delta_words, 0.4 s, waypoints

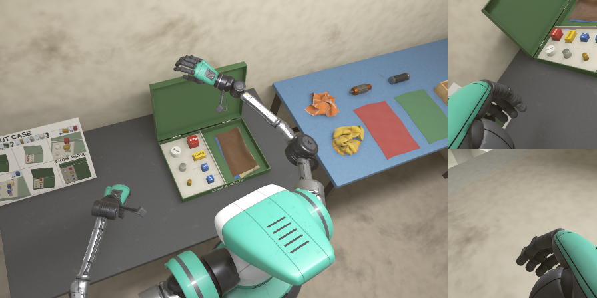R -31 1114 1056, -79 43 44, -52 -85 -10, 46, tips 15 16 124, 21 78 125, 4 78 125, -13 78 122, -28 80 109. L -196 1294 581, 0 100 1, -8 1 -100, 62, tips 15 -9 124, 21 -85 125, 4 -85 125, -13 -86 122, -28 -88 109. Base. Camera 1637, 10 83 54, 99 -12 0

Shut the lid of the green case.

R right 39 down 9 away 59 tipnear 10 cw 24 tipleft 8 open 1t500501500i500500500m500499500r500500500l500499500 L right 0 close 1t500500500i500500500m500500500r500500500l500500500 B500500500
